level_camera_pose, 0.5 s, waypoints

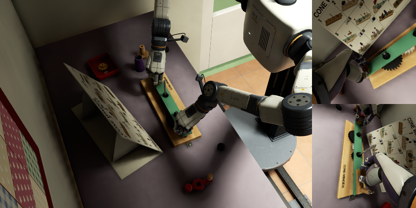R -61 1172 1026, -13 99 7, -11 5 -99, 18, tips 16 30 124, 24 62 125, 7 64 125, -10 41 57, -22 41 51. L 44 1181 773, 0 100 0, 95 0 32, 18, tips 15 -30 124, 23 -64 126, 5 -62 125, -10 -41 57, -22 -42 51. Base. Camera 1252, -5 80 60, 100 6 0
R485793507487599507489505401018t500500500i500500500m500500500r500500500l500500500 L511795443500600500595500532018t500500500i500500500m500500500r500500500l500500500 B500500500

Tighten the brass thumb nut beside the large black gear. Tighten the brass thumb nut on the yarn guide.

R484793507493599513432505427003t503526490i498487495m499484493l501499500 L511795443500600500595500467003t503474490i498517494m501511495l500500499
